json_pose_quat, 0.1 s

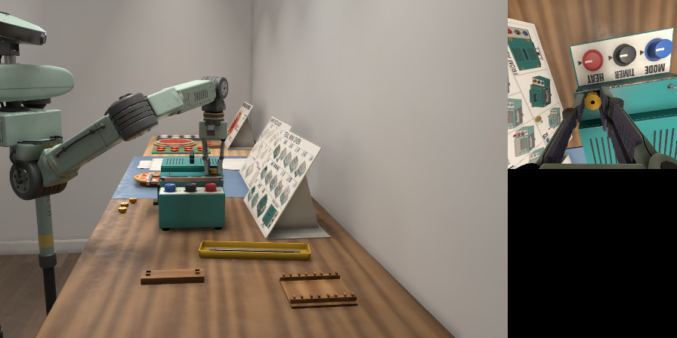R 593 333 172, 0 0 -100, -95 -30 0, 24. Base. Camera 1199 -1028 473, -32 93 -20, 94 33 2
{"arm": {"position": [0.593, 0.333, 0.172], "rotation": [0.000, -0.806, 0.591, -0.001], "gripper": 0.024}, "base": [0.000, 0.000, 0.000]}

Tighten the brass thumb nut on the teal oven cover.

{"arm": {"position": [0.592, 0.333, 0.172], "rotation": [0.000, -0.788, 0.615, -0.001], "gripper": 0.020}}
